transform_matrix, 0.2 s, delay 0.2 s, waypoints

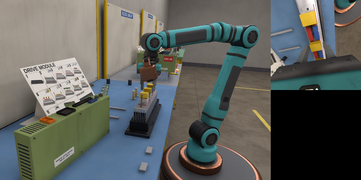R 395 186 165, 0 0 -100, -100 7 0, 48. Camera 297 1130 433, 16 -95 -28, -98 -18 4
matrix: -0.069 -0.998 0.002 0.395 -0.998 0.069 0.004 0.186 -0.004 -0.002 -1.000 0.165; gripper: 0.048

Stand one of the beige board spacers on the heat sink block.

matrix: -0.080 -0.997 0.000 0.416 -0.997 0.080 -0.004 0.125 0.004 0.000 -1.000 0.219; gripper: 0.037
